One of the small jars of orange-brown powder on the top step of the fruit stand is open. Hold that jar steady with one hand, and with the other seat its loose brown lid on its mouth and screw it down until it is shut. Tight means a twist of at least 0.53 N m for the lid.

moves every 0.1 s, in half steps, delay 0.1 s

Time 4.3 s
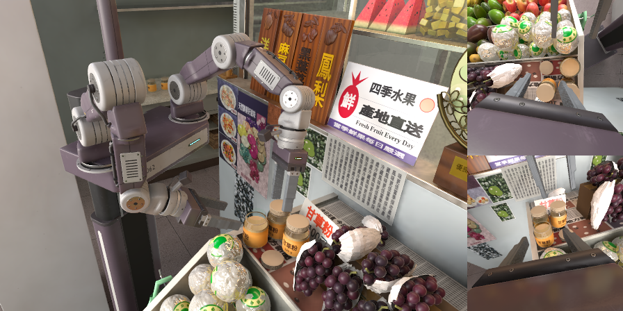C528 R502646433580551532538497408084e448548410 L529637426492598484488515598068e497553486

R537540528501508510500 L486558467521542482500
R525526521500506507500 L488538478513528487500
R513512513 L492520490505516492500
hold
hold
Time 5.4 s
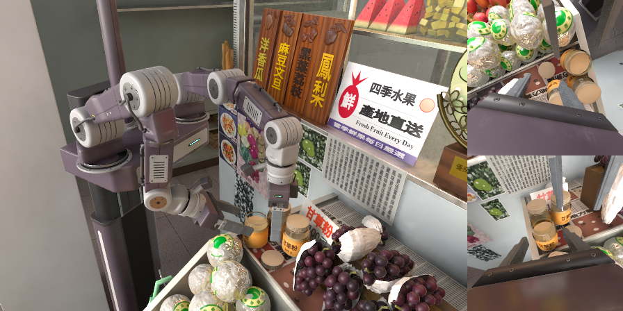C528 R508653437578555529535500406084e457552415 L527646420500600497513503599068e495567477

hold
hold
L501514503
R498498503 L498532503
L498554503
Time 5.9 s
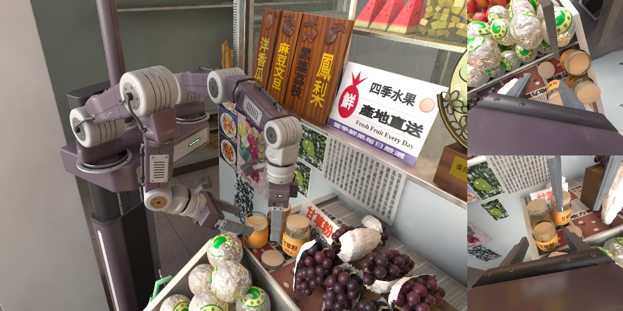C528 R508653437578555529535500406084e457552415 L527649420500600497513503599068e495569477

L498572503
L498582503
R501498503 L498578503
L500562504
L501544503
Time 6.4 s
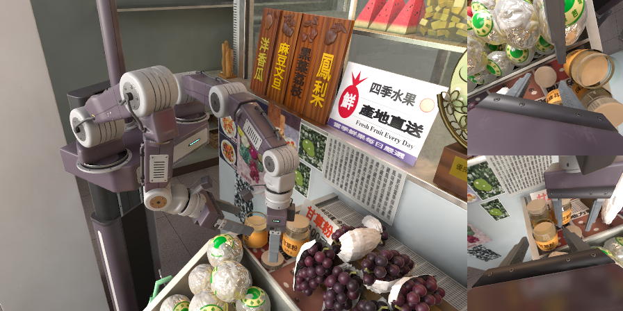C528 R508653437578555529535500406084e457552415 L526668421499600497513503599068e496581475

L499526502
L499514502
hold
L500500504
L498498503500500500460
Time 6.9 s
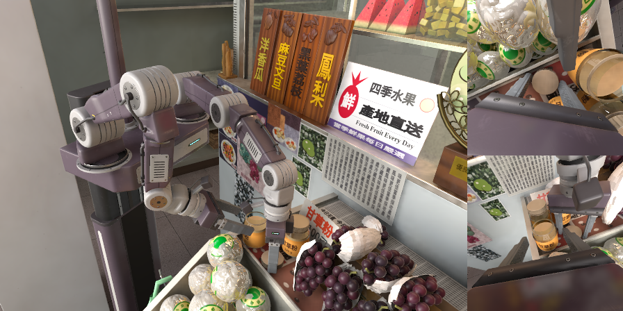C528 R508653437578555529535500406084e457552415 L527674421500600497513503599068e496584475

L498498503500500500460
L498498503500500500460
L501498503500500500490
L500498504500500500490
L498498503500500500490
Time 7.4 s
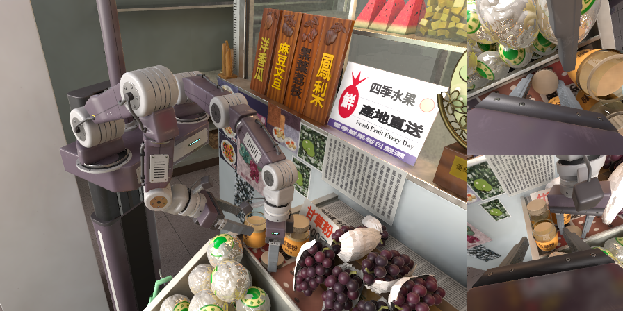C528 R508653437578555529535500406084e457552415 L527674421499600497513503599059e496585475

hold
hold
L500498504
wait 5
L498498503
hold
hold
L498490503
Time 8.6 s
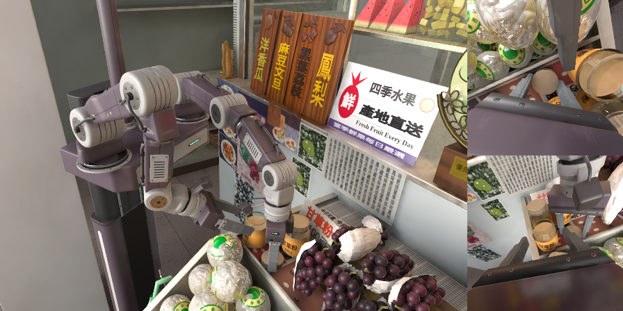C528 R508653437578555529535500406084e457552415 L527674421499600497513503599059e496585475

L498480503
L498458503
L497438505
R504506505 L497416505
R512516510 L497402508500498500500
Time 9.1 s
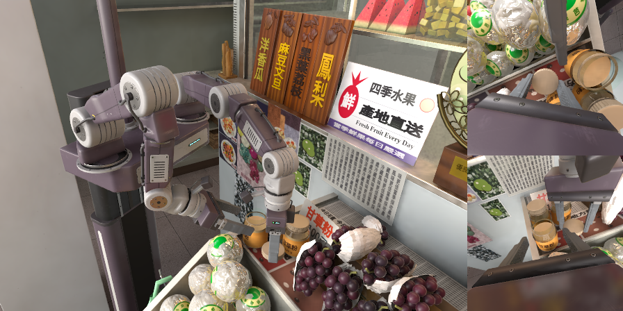C528 R508653437578555529535500406084e457552415 L526661421500600497513503599059e495574476

R525528516 L493406515500488500500
R534536517 L487420527500476500500
R536536518499502502500 L478448545502454501500
R531530518 L468476561502436501500
R520520513 L463498569500426500500
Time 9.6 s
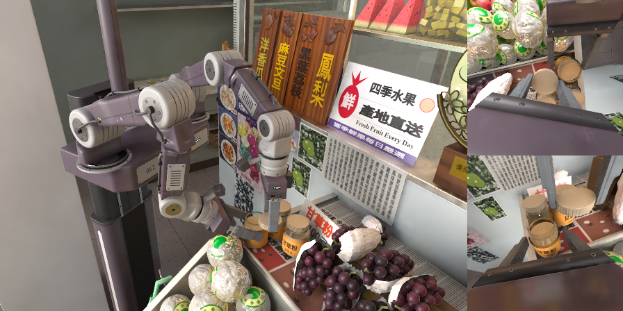C528 R517662441578556529535500406084e466561420 L522644429501600497480504598059e491552482

R510510506500500500460 L463510569500426500500
R503502502500500500460 L470514554502444501500
R502498501500500500460 L479512536502464501500
R500498500500500500460 L489506517502482501500
R499498502500500500490 L496500507
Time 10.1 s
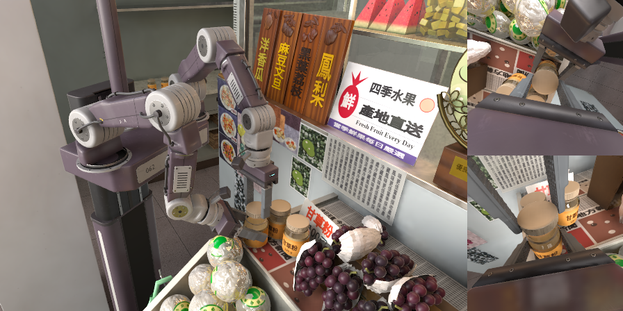C528 R519664442578556529535500406071e467562421 L516647441502600497439503580059e487542488

R499498502500500500490
R498498503498500499490
hold
R498498503500500500500
hold
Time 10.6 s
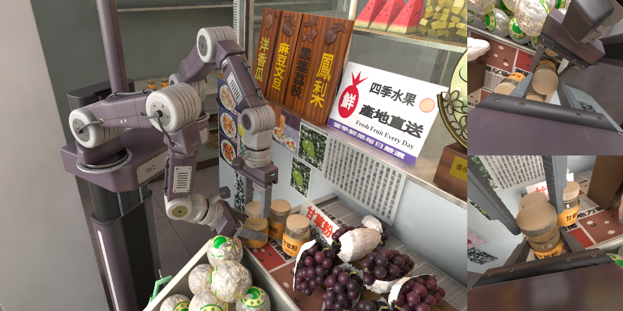C528 R518664442578555529535500406071e467562421 L516647441502600498439503580059e487542488

hold
L499502502500498500500
L499506502500494500500
L499506502498484499500
L499506502498472499500
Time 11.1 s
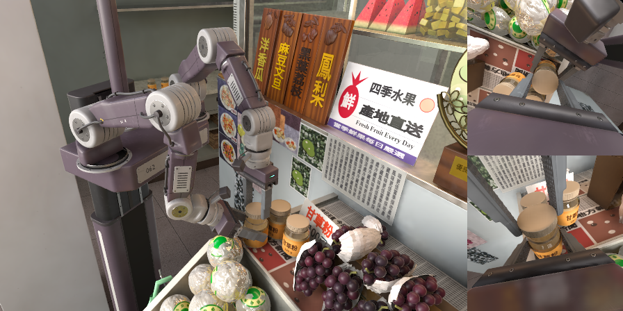C528 R518664442578556529535500406071e467562421 L516648441502600498435503576059e488543487

L499506502500466500500
L499506502500462500500
L498506503500462500500
L498506503500466500500
L498506503500478500500
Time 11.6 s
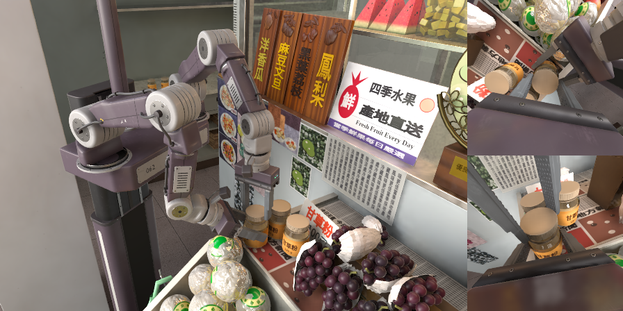C528 R518664442578556529535500406071e467562421 L516650441503600499413503550059e488544486

L499506502
L499504502498498499500
hold
hold
hold
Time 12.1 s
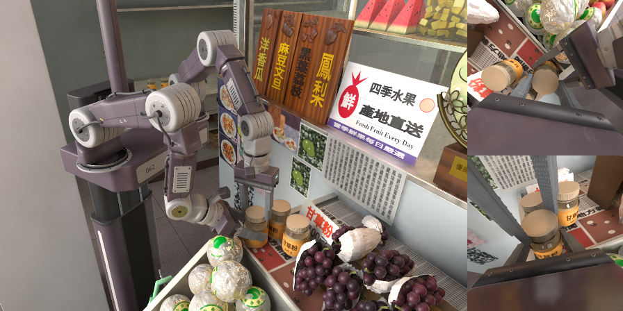C528 R518664442578555529535500406071e467563421 L516651441503600499411503546059e488544486

L499502502500518500500
L499502502500538500500
L499502502500566500500
L499502502500590500500
L499502502500604500500
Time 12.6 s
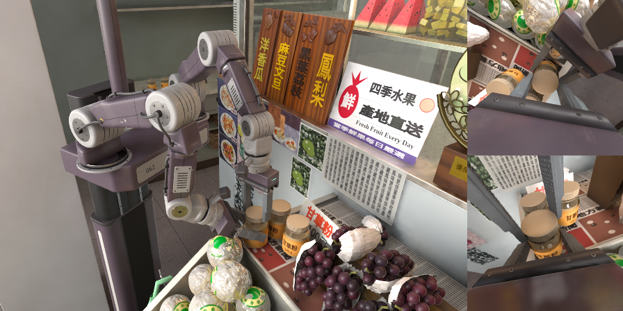C528 R518664442578555529535500406071e467562421 L516651441502600498441503581059e488544486

L500502504500610500500
L500502504500610500500
L500502504500610500500
L500502504500610500500
L500502504500610500500
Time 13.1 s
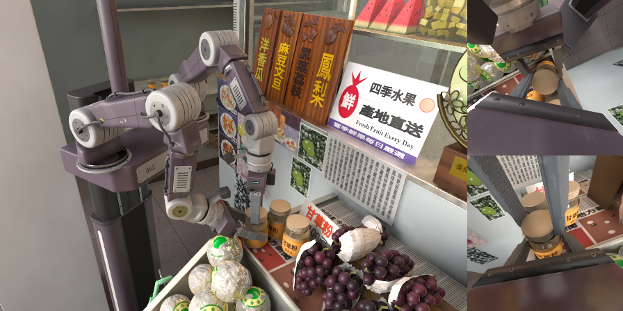C528 R518664442578556529535500406071e467562421 L516651441499600496537504593059e490545487

L501502503502612501500
L501502503502612501500
L500502504500610500500
R499498502 L500502504500610500500
L501502503501610498500
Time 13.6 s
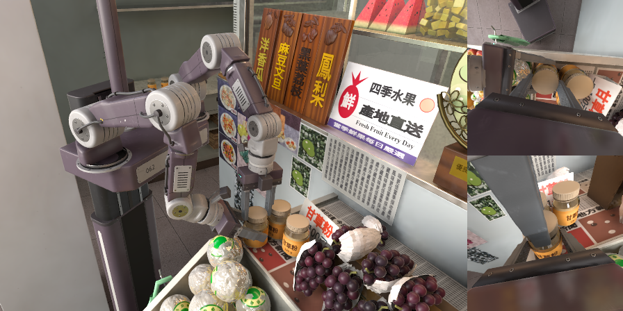C528 R518664442578556529535500406071e467562421 L516651441496600499599504516059e490547486

L501502503501610498500
L501502503500612500500
L501502503500612500500
L501502503501610498500
L501502503501610498500
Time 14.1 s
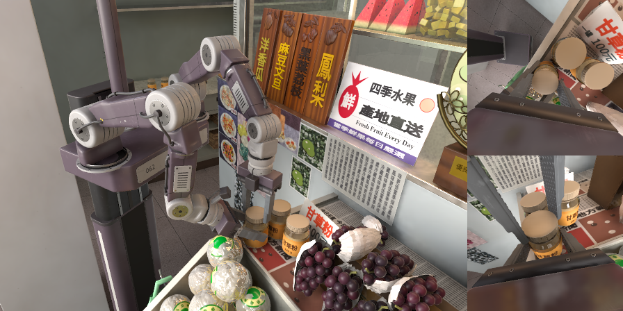C528 R518664442578556529535501406071e467562421 L516651441497600502565504424059e490548485

L501502503500612500500
L501502503500610500500
L501502503501606498500
L502502501501598498500
L502500501500580500500
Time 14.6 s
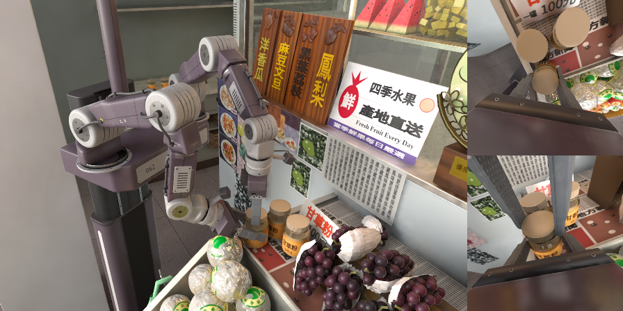C528 R519664442578555529534501406071e467563421 L516651441501600504473504404059e489547484

L501500503500560500500
L501500503499538497500
L499500502501522498500
L498500503500516500500
hold
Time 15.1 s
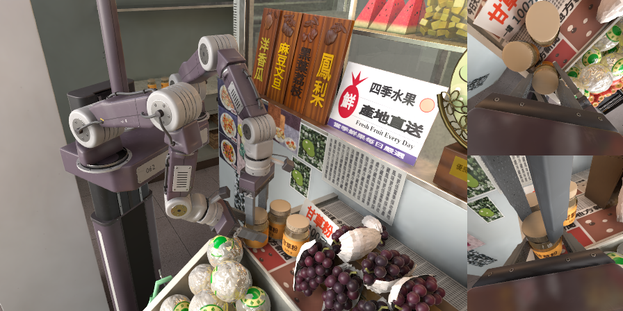C528 R518664441579556527532500405071e468562421 L516651441502600503446503416059e488547485

hold
hold
L498500503500508500500
L498500503500512500500
L498500503500516500500
L499500502500514500500
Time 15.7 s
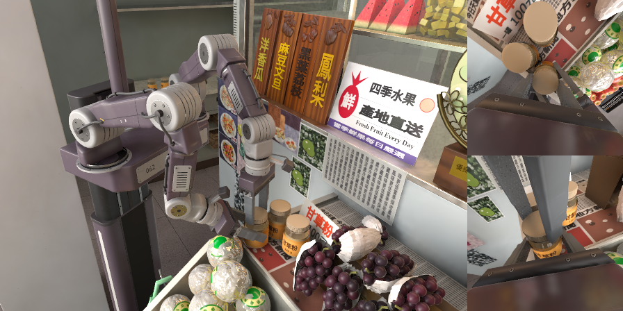C528 R518664441579556527533500405071e468563421 L516651441502600503442503419059e488546485

hold
L499500502500506500500
hold
hold
L499502502500508500500
L499506502501512498500
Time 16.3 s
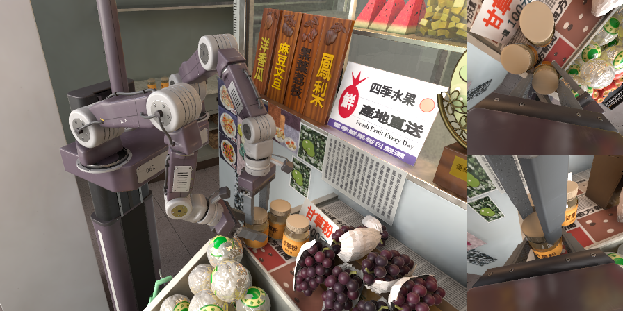C528 R519664441579556527533500405070e468563421 L516651441502600502439503421059e488547485

L498506503500516500500
L498506503500516500500
hold
L498506503
L498506503502510501500
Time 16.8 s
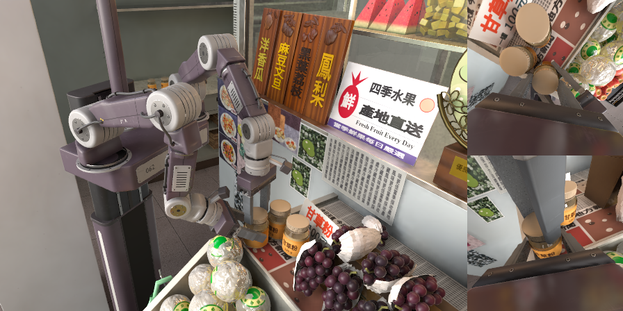C528 R518664441579556526531500405069e468563422 L516651440502600502434503425059e488547485

hold
hold
L498504503502508501510
R501498506500492500515 L498500503502508501509
L498492503
L499476502
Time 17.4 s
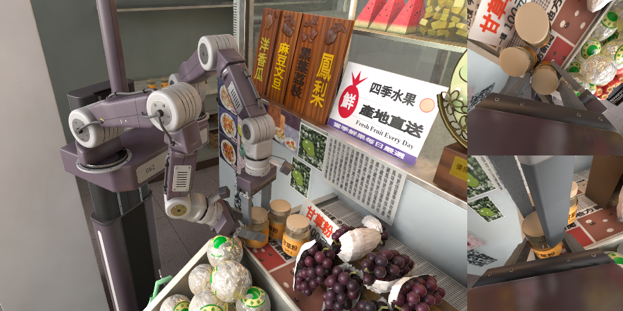C528 R519664441578556527533500406069e467562421 L516652441502600503432503426068e488547485

R498498503 L498460503
R496496502 L498446503
R490490501 L498442503
R483482496 L499444502
R470470491 L499456502
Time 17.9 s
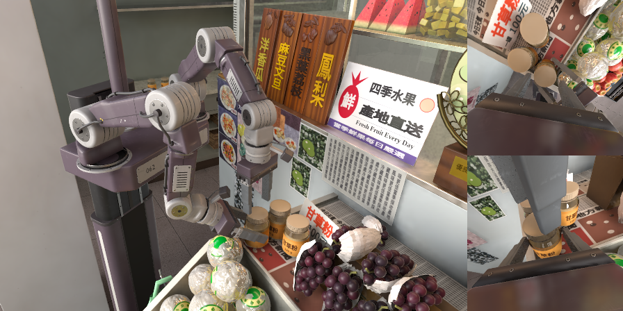C528 R517662441578556529534500406084e466560420 L516639441502600503431503427068e486541488

R458458487 L499470502
R454452487
R456454486 L498496503
R466466490
R479478496
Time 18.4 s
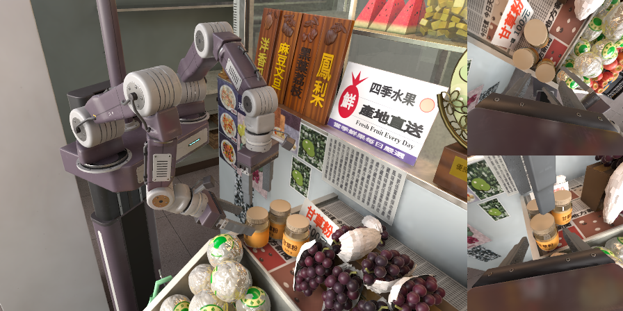C528 R507652437578556528534500406084e455550415 L516634441502600503431503428068e486539489

R490488501
hold
R499498502
L499498502
hold
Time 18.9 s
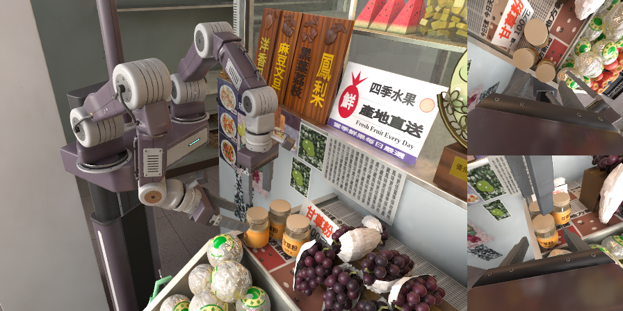C528 R505650437578556529534500406084e454548415 L516634441502600503431503427068e486540489

hold
hold
hold
hold
hold
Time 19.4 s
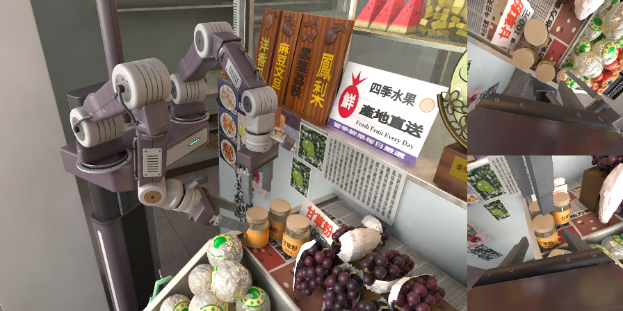C528 R505650436578556529534500406084e454548415 L516634440502600503431503427068e486540489

hold
hold
hold
hold
hold
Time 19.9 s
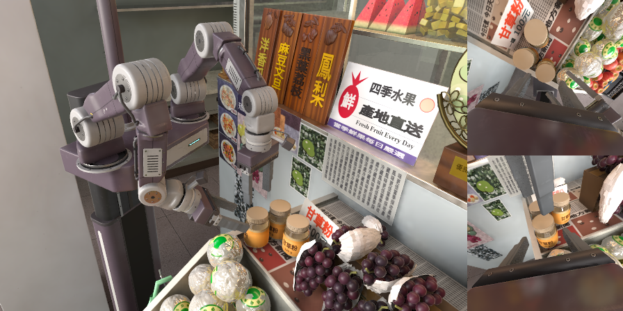C528 R505650436578556529534500406084e454548415 L516634440502600503431503427068e486540489

done
